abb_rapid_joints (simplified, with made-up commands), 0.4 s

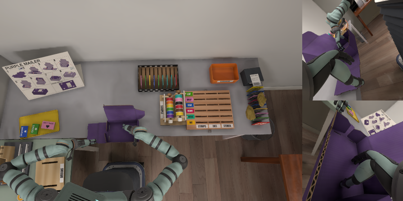R joints 43 53 -49 111 77 -62 17, 456 -120 815, 1 1 -100, 53 85 1, 65, tips 13 1 105, 18 78 105, 4 79 106. L joints 51 74 -66 130 82 -39 4, 364 137 852, 3 -10 -99, -31 95 -11, 57, tips 12 -5 105, 18 -74 105, 3 -74 105. Torso joints 230. Base. Camera 276 -281 2206, 27 0 -96, -2 -100 -1
T_ROB_R: MoveAbsJ [43.4,52.6,-48.9,110.9,77.1,-62.1,16.6], v10, fine, tool0;
T_ROB_R: g_MoveTo 65.0;
T_ROB_R: Set_thumb [13.2,0.9,105.2];
T_ROB_R: Set_index [17.5,78.3,105.0];
T_ROB_R: Set_middle [3.8,78.6,105.7];
T_ROB_L: MoveAbsJ [51.1,74.0,-65.6,129.8,82.0,-39.3,4.1], v10, fine, tool0;
T_ROB_L: g_MoveTo 56.8;
T_ROB_L: Set_thumb [12.2,-4.7,104.7];
T_ROB_L: Set_index [17.8,-74.2,105.3];
T_ROB_L: Set_middle [3.5,-74.0,105.4];
Set_torso [229.8];
Set_base [0.0,0.0,0.0];

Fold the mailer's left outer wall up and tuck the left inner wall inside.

T_ROB_R: MoveAbsJ [42.8,52.9,-49.0,110.3,77.4,-61.8,15.8], v20, fine, tool0;
T_ROB_R: g_MoveTo 43.5;
T_ROB_R: Set_thumb [13.3,17.6,105.3];
T_ROB_R: Set_index [17.5,65.4,105.7];
T_ROB_R: Set_middle [3.6,72.3,105.6];
T_ROB_L: MoveAbsJ [51.5,73.3,-65.6,129.6,82.0,-39.8,4.2], v10, fine, tool0;
T_ROB_L: g_MoveTo 57.0;
T_ROB_L: Set_thumb [12.3,-4.4,104.7];
T_ROB_L: Set_index [17.3,-74.0,105.2];
T_ROB_L: Set_middle [3.2,-74.6,105.4];
